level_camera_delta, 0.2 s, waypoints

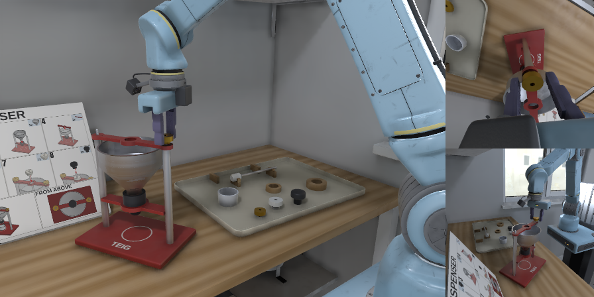R -103 188 699, 0 100 0, -33 0 -94, 37. Base. Camera 441, 0 30 95, 100 -1 0

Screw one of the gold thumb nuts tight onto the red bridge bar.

R492500501500446500500 B500500500
